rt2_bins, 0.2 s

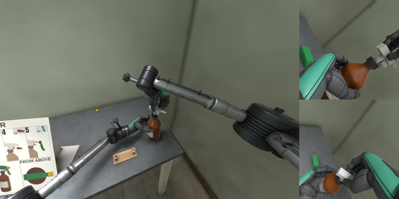R 499 6 1088, 0 3 -100, 90 -44 -1, 13, tips 15 32 124, 22 60 125, 3 60 125, -12 59 119, -28 57 109. L 498 14 967, -13 -99 0, -99 13 0, 67, tips 16 -4 125, 20 -87 125, 4 -87 125, -12 -86 122, -28 -83 109. Base. Camera 107 6 1413, 82 6 -58, 7 -100 0

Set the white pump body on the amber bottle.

0 128 128 128 128 127 79 255 128 128 128 128 128 128 128 128 128 128 128 128 128 128 128 128 128 128 128 128 128 115 128 128 128 128 128 128 128 128 128 128 128 128 127 129 128 128 128 128
